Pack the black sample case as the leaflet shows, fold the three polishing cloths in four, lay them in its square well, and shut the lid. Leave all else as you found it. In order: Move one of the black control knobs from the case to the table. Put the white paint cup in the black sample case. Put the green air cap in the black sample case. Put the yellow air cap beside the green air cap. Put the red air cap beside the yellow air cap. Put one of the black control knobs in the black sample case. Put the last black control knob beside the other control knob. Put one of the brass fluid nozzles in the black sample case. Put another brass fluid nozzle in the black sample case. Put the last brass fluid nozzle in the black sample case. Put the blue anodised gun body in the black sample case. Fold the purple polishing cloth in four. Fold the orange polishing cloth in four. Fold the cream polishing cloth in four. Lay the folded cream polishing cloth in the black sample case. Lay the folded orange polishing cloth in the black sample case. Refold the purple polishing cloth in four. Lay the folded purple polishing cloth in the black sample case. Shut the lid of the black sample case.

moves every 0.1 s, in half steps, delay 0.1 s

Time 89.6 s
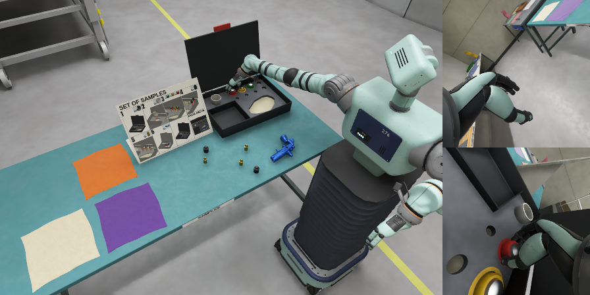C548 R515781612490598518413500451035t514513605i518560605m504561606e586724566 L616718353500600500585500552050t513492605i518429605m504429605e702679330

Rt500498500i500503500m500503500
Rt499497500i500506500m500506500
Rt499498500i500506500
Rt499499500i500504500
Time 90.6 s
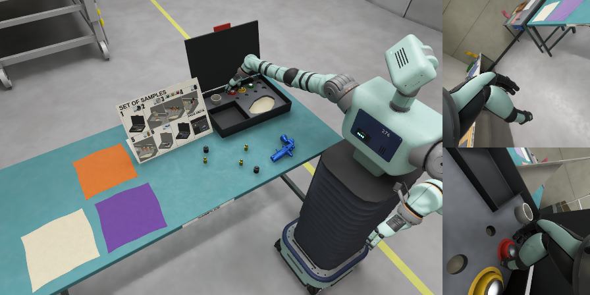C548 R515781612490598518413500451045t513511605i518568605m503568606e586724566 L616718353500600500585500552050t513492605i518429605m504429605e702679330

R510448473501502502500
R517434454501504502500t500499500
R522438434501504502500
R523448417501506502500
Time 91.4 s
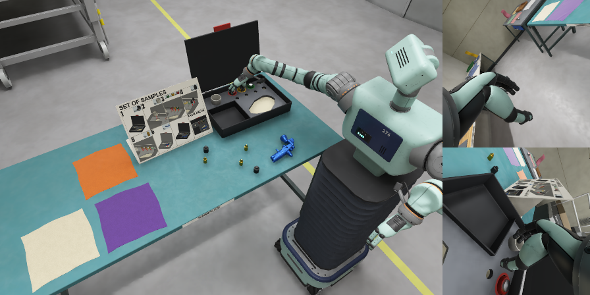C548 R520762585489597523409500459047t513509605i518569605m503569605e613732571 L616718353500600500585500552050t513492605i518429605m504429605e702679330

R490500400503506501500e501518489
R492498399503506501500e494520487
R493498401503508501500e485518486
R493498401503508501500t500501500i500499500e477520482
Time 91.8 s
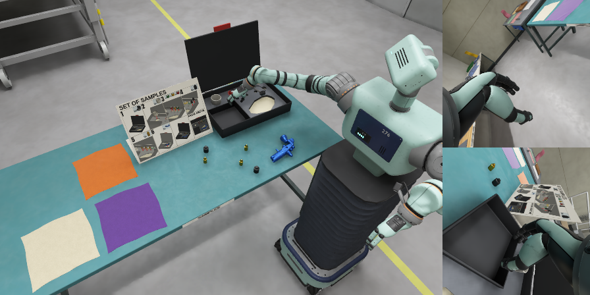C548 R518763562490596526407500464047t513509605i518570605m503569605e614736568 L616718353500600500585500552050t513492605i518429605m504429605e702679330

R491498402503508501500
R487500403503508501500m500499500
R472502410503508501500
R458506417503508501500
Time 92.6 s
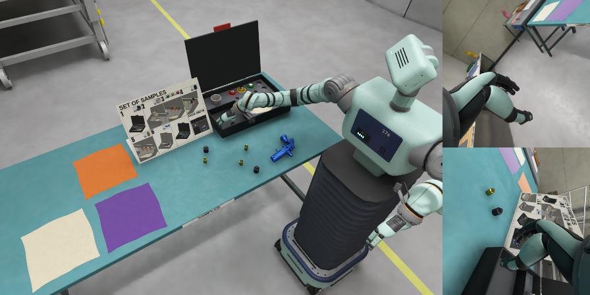C548 R502766523493594534403500478046t513510605i518569605m503568606e590745553 L616718353500600500585500552050t513492605i518429605m504429605e702679330

R439510430504508501500
R439516432504508501500
R442536445
R446554463
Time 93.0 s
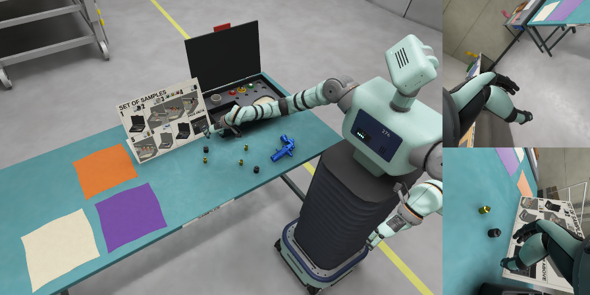C548 R488770508495593537401501485046t513510605i518569605m503568606e575746536 L616718352500600500585500552050t513492605i518429605m504429605e702679330

R461548479
R480530490
R493514498
hold
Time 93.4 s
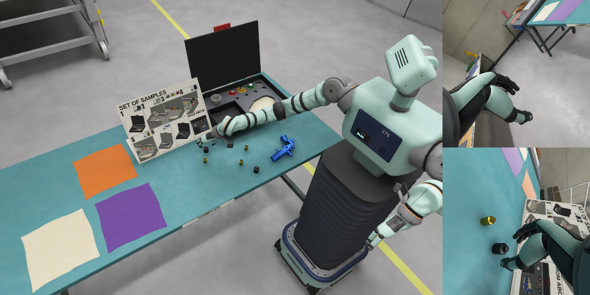C548 R480779503495593537401500485046t513510605i518569605m503568606e569746529 L616718353500600500585500552050t513492605i518429605m504429605e702679330

hold
R501498502
hold
hold
R501502502
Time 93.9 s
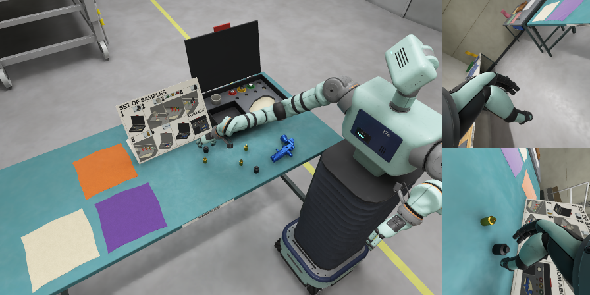C548 R480779503494593537401500484046t513510605i518569605m503568606e569746529 L616718352500600500585500552050t513492605i518429605m504429605e702679330

R501510504
R500524506t500505500i500497500m500498500
R498532507t500502500i500498500
R498526507499500503500t500504500i500497500
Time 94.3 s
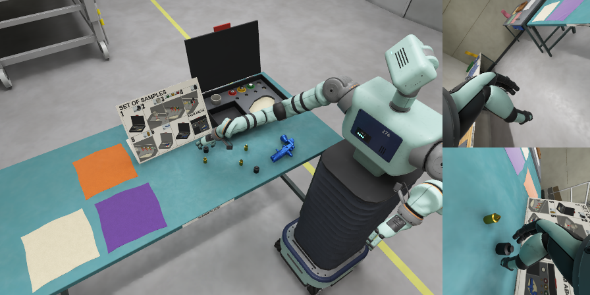C548 R480783504494593537401500484044t513511605i518568605m503568606e569746529 L616718353500600500585500552050t513492605i518429605m504429605e702679330

R499514504t500499500i500499500
R501504502
Ri500501500
hold
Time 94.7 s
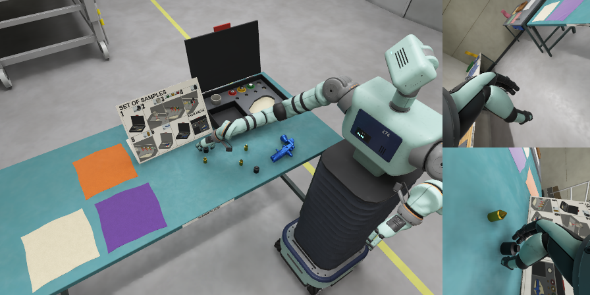C548 R479787505493593537401499484042t513512605i518566605m504567606e570746529 L616718353500600500585500552050t513492605i518429605m504429605e702679330

hold
hold
hold
R501498504
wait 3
Rt500505500i500495500m500495500
hold
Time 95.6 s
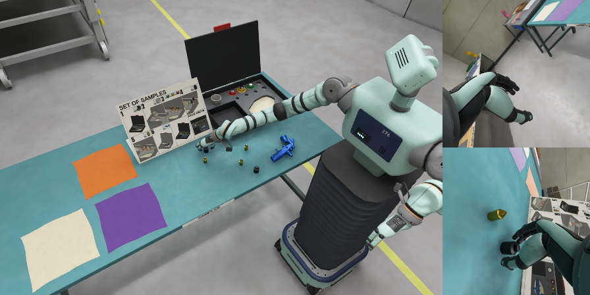C548 R479787505493593537401499484042t513512605i518567605m504567606e570746529 L616718353500600500585500552050t513492605i518429605m504429605e702679330

Rt500505500i500495500m500494500
Rt500505500i500495500m500494500
Rt500505500i500495500m500494500
Rt500505500i500495500m500494500
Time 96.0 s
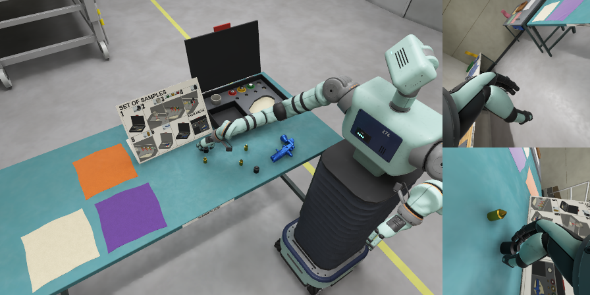C548 R479787505493593537401499484030t513517605i518561605m504560606e570746529 L616718353500600500585500552050t513492605i518429605m504429605e702679330

Rt500505500i500495500m500494500
Rt500505500i500495500m500494500
Rt500503499i500499500m500499499
Rt500508497i500496498m500498498
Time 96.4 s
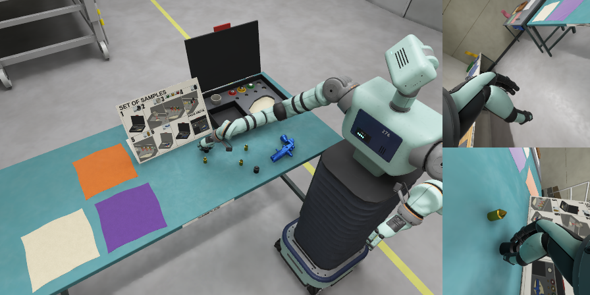C548 R479787505493593537401499484021t513521605i518556606m503554606e570746529 L616718353500600500585500552050t513492605i518429605m504429605e702679330

Rt501514496i500493498m500496498
Rt501515496i499492498m500495498
Ri499492498
Ri499491497m500494498
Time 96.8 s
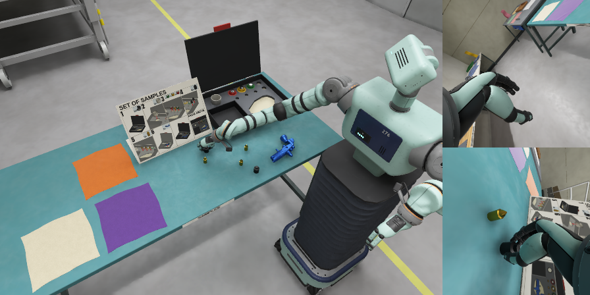C548 R479787505493593537401499484020t513523604i518555605m503554605e570746529 L616718353500600500585500552050t513492605i518429605m504429605e702679330

hold
hold
R505484503
R508464504
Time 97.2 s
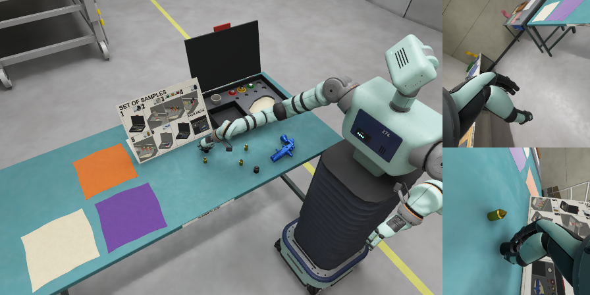C548 R479787505493593537401499484019t513523604i517555605m503554605e570746529 L616718353500600500585500552050t513492605i518429605m504429605e702679330

R513436508
R521414514
R529416524
R538432538501502497500e514492535
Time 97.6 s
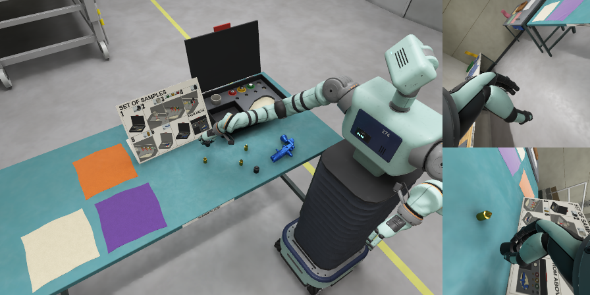C548 R482774507493593537401499484019t513522604i517555605m503553605e571745532 L616718353500600500585500552050t513492605i518429605m504429605e702679330

R550456555501504497500e531496549
R559478571499504498500
R564486578499506498500
R564488580
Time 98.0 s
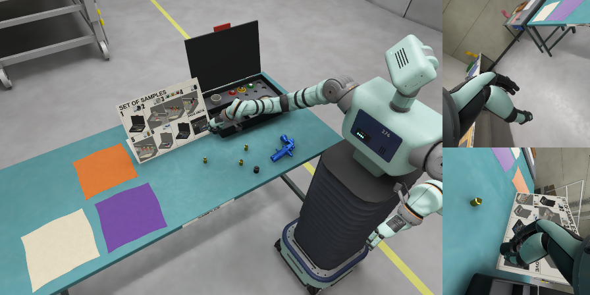C548 R490765516494593537401499486019t513522604i517555605m503553605e578745543 L616718352500600500585500552050t513492605i518429605m504429605e702679330

R564490580502504499500
R564490580502506499500
R562492580501506497500
R559494582501506497500
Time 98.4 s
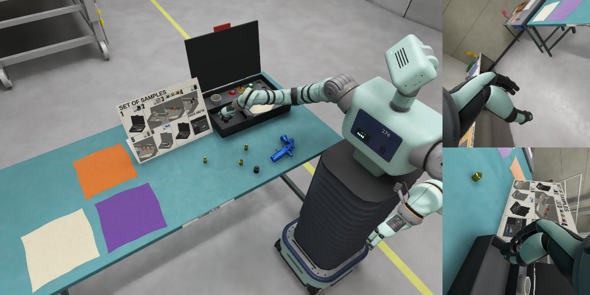C548 R506763536495593537401499490019t513522604i517555605m503553605e593744555 L616718353500600500585500552050t513492605i518429605m504429605e702679330

R552496588499506498500
R549498591500506500500
R549500589
R549500589502504499500t500513496m501496498
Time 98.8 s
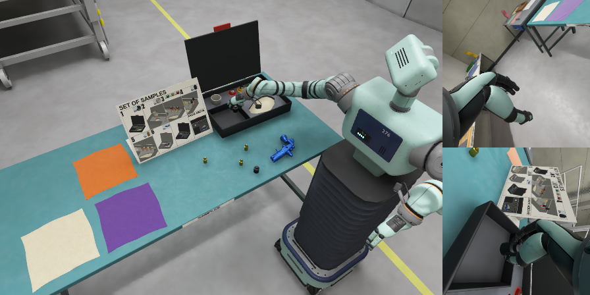C548 R518762555497593537400500493019t513522604i517555605m503553605e609741564 L616718353500600500585500552050t513492605i518429605m504429605e702679330

R547500590502506499500
R546500588502506499500
R548498587500504500500
R546498588500504500500
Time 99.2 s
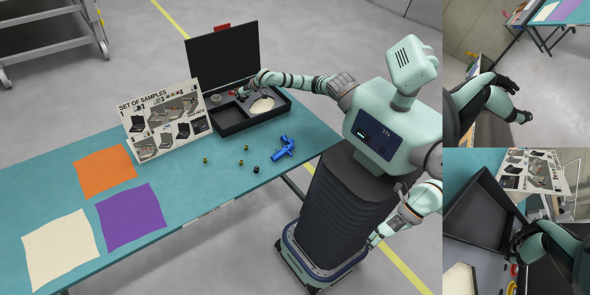C548 R528763576499593537400500497019t513522604i518555605m503554605e623736568 L616718353500600500585500552050t513492605i518429605m504429605e702679330

R546500588502506499500e539488504
R547500590e537490503
R546500588500504500500
R546500588500506500500
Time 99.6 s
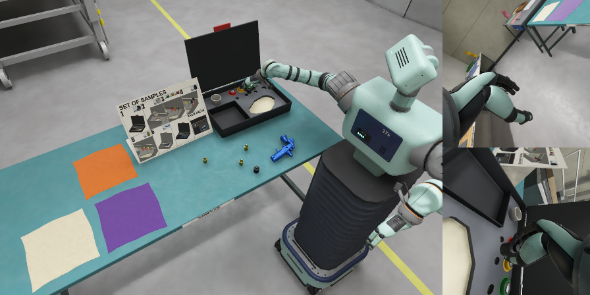C548 R538763596500593537400500500019t512522604i518555605m503554605e632733570 L616718353500600500585500552050t513492605i518429605m504429605e702679330

R546498588
R548498587502504499500
R545502586502506499500
R540510584
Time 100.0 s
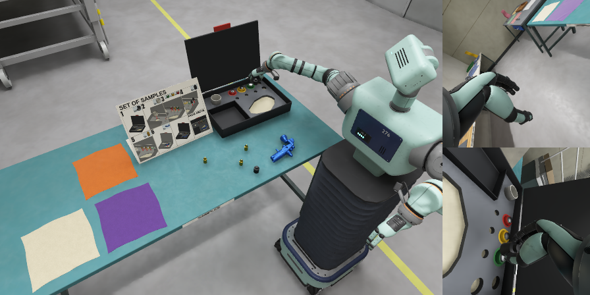C548 R547764613501593537400500502019t512522604i518555605m503554605e637728572 L616718353500600500585500552050t513492605i518429605m504429605e702679330

R530532577
R519550565503502501500
R511544545
R504528526
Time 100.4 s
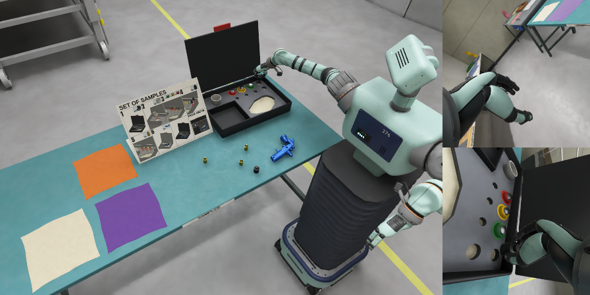C548 R556771633502593537400500505019t512522604i518555605m503554605e634728572 L616718353500600500585500552050t513492605i518429605m504429605e702679330

R501512510
hold
R499496498
hold
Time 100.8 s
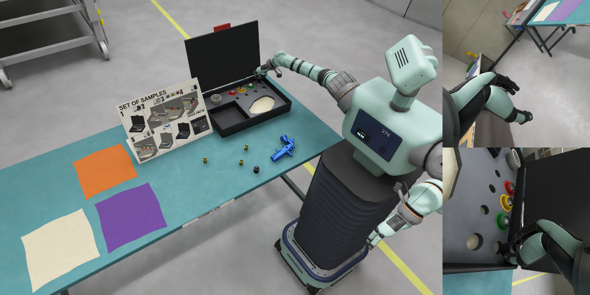C548 R556775637502593538400500505019t512522604i518555605m503554605e631730572 L616718353500600500585500552050t513492605i518429605m504429605e702679330

hold
R499500498496500501500
R497502499494500500500
R498504501494500500500
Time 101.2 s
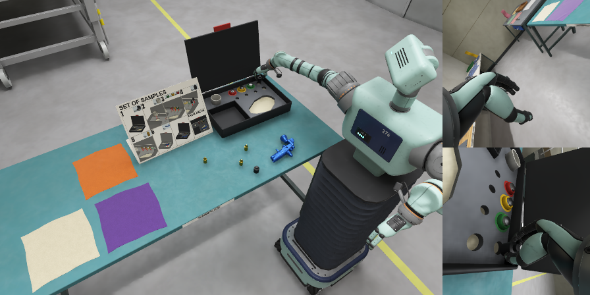C548 R556776637502593536400500505019t512522604i518555605m503554605e631730572 L616718353500600500585500552050t513492605i518429605m504429605e702679330

R500504500492500503500
R499504498492500503500t502514497
R497506499494500502500
R497506499
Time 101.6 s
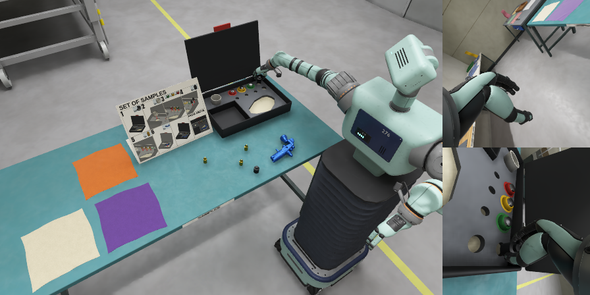C548 R556777637501595532400499505019t512522604i518555605m503554605e628730572 L616718353500600500585500552050t513492605i518429605m504429605e702679330

R499504498
R501504497
R502506499
R502506499
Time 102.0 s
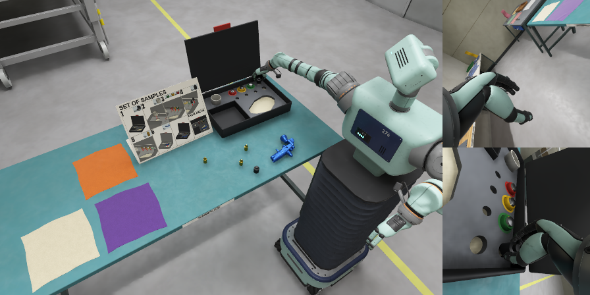C548 R555780637500595530400499505019t513522605i518555605m503554605e627730572 L616718353500600500585500552050t513492605i518429605m504429605e702679330

R499504498
R499502498
hold
hold
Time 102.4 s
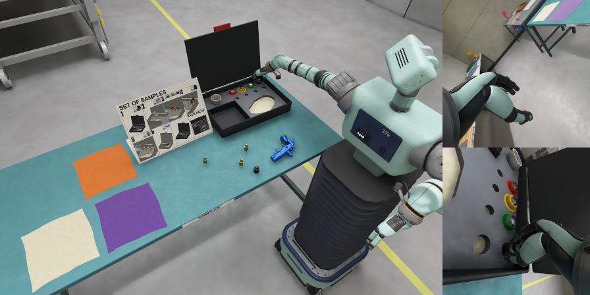C548 R555781637500595530400499505019t513522605i518555605m503554605e627731572 L616718353500600500585500552050t513492605i518429605m504429605e702679330

hold
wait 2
R499496498
hold
hold
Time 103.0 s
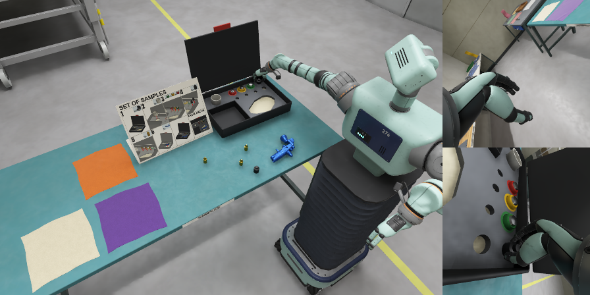C548 R555781637500595530400499505019t513522605i518555605m503554605e627731572 L616718353500600500585500552050t513492605i518429605m504429605e702679330

Rt501511497i500494498m500497499
Rt500504500i500498500m500499500
Rt500499500i500501500m500501500
Rt500499500i500501500m500501500
Rt500498500i500502500m500502500
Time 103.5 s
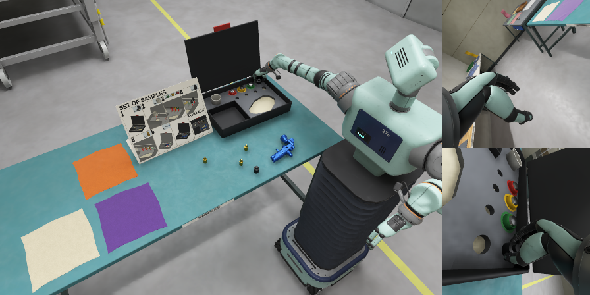C548 R555781637500595530400499505021t513521605i518556605m503554605e627731572 L616718353500600500585500552050t513492605i518429605m504429605e702679330

R501496497t500498500i500502500m500503500
Rt500497500i500503500m500503500
Ri500502500m500504500
Rt500499500
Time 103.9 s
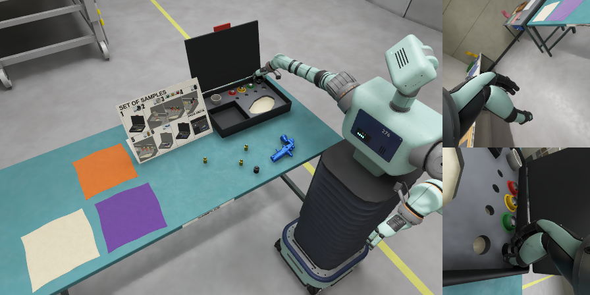C548 R555781637500595530400499505027t512518605i518559605m503558605e627731571 L616718353500600500585500552050t513492605i518429605m504429605e702679330

hold
hold
Rt500501500
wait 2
R499482498i500501500
R499466492t500499500i500502500m500501500
R498448475498498501500e524490503
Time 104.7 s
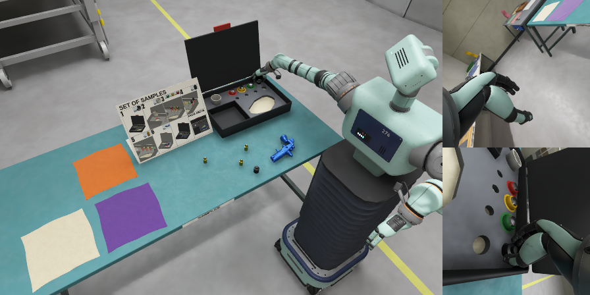C548 R555780637500595530400499505029t512518605i518560605m503560605e627731572 L616718353500600500585500552050t513492605i518429605m504429605e702679330

R496436457496496499500t500498500i500502500m500502500
R496438436495494497500t500497500i500503500m500503500
R493446420496492499500t500498500i500501500m500502500
R491458415494490500500t500496500i500503500m500504500
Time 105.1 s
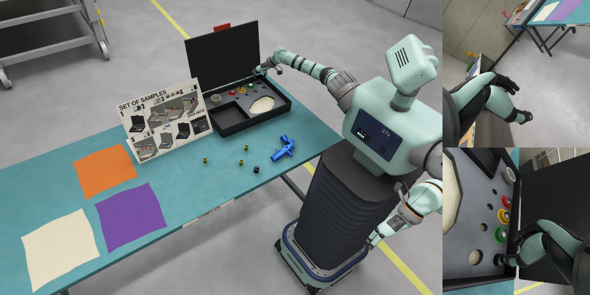C548 R554768628500596528400499503033t512517605i518562605m503562605e635727573 L616718353500600500585500552050t513492605i518429605m504429605e702679330

R490468413493486498500t500498500i500501500m500501500
R486482408493482498500t500497500i500503500m500502500
R484494406493480498500
R483500404495478497500
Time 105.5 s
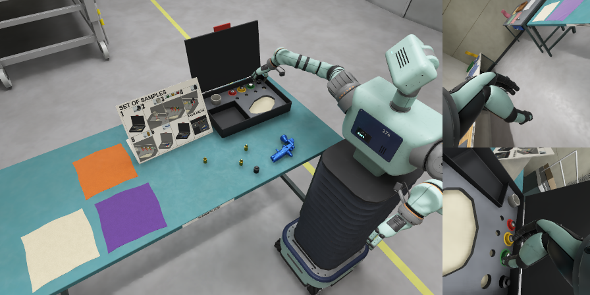C548 R552761608498597525400500493038t512514605i518565605m503565605e642725572 L616718353500600500585500552050t513492605i518429605m504429605e702679330

R485500404495476497500m500501500e504510494
R485500404493476498500
R483500404493478498500
R483500404496478499500
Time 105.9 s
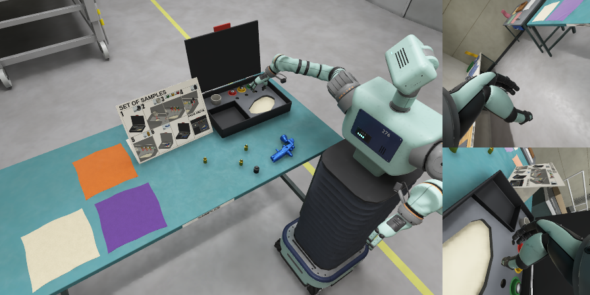C548 R549762590496597522402501478041t512513605i518566605m503566605e643726571 L616718353500600500585500552050t513492605i518429605m504429605e702679330

R483500404496476499500i500501500m500501500
R485500404493476498500
R485500404493478498500t501499500e475510500
R483500404495478497500e468514500
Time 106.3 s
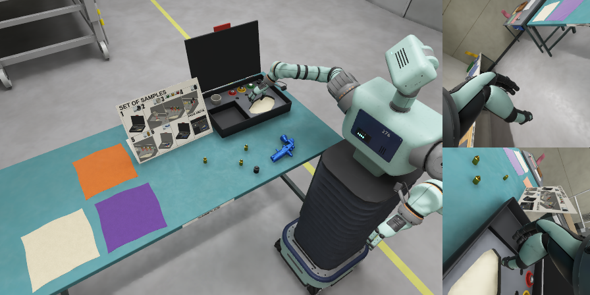C548 R545762566494598518408501460042t512512605i518567605m503567605e640727572 L616718353500600500585500552050t513492605i518429605m504429605e702679330

R484500406496476499500
R484500406496476499500
R484500406495478497500
R488502405495480497500
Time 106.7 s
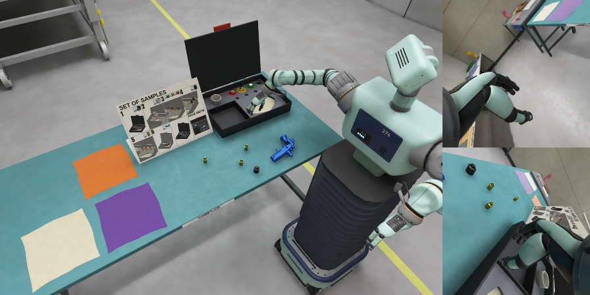C548 R541763545492599514417501445043t513512605i518567605m503567605e632729572 L616718353500600500585500552050t513492605i518429605m504429605e702679330

R492504406495482497500e452516495
R496504406492482496500e451518491
R498506406494484496500e448518488
R498508406494486496500e444520485
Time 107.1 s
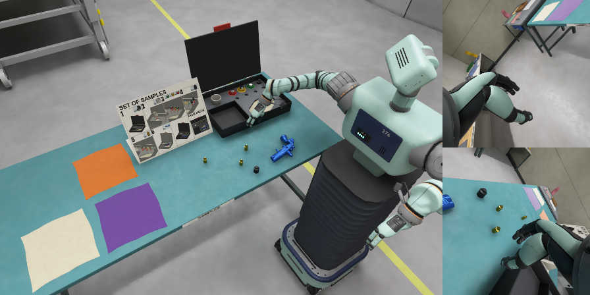C548 R540764523493599509426501433043t513512605i518567605m503567605e621732571 L616718353500600500585500552050t513492605i518429605m504429605e702679330

R498508406494484496500e441522482
R501508407494484496500e439522476
R501508407494486496500e439524470
R499510408494486496500e439528463
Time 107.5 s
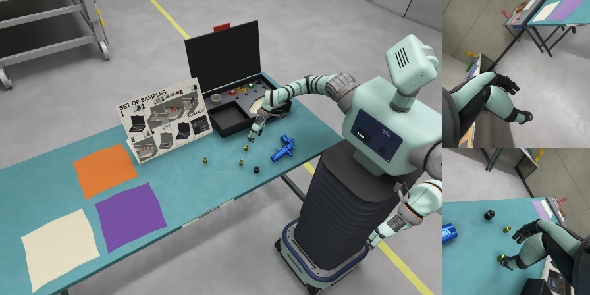C548 R539767502495600505434501425043t513512605i518567605m503567605e608736567 L616718353500600500585500552050t513492605i518429605m504429605e702679330

R499514408495486497500e444530458
R503528415496490499500e460540450
R506540424e480548446
R505536446e491540454
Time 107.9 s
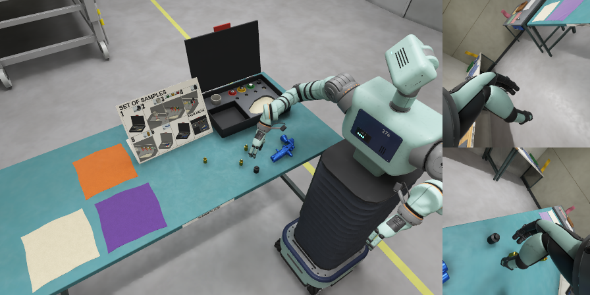C548 R540772482497600503441501419043t513512605i518567605m503567605e596743557 L616718353500600500585500552050t513492605i518429605m504429605e702679330

R504522467e499524471
R504508486
hold
hold
